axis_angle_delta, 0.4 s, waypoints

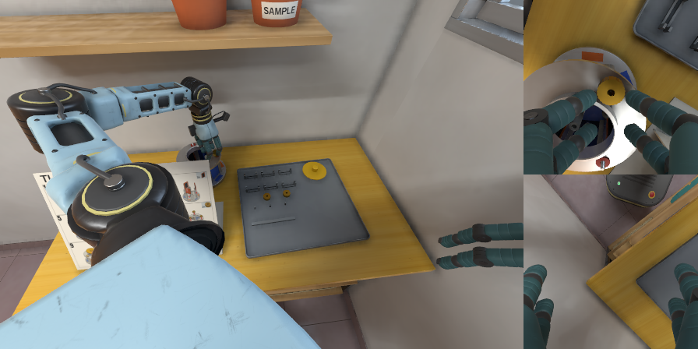R 401 -98 1161, 0 0 -100, -29 96 0, 112, tips 19 -66 131, 19 66 131, -19 66 131, -19 -66 131. L 313 588 956, -1 0 -100, -8 -100 0, 25, tips 18 21 131, 19 -21 131, -19 -21 131, -19 21 131. Base. Head 49 50. Camera 102 61 1467, 42 49 -77, 76 -65 0

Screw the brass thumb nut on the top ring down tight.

right position: 0.0 0.0 0.0; rotation: -0.03 0.42 -0.91 0.5; index: 0.0 0.0 0.0; middle: 0.0 0.0 0.0
left position: 0.3 0.0 -0.6; rotation: 0.06 1.00 0.00 13.8; gripper: 2.6; thumb: 0.0 0.1 0.0; index: 0.0 -0.1 0.0; middle: 0.0 0.0 0.0; ring: 0.0 0.0 0.0
base: 0.0 0.0 -0.1
head: -0.1 0.0
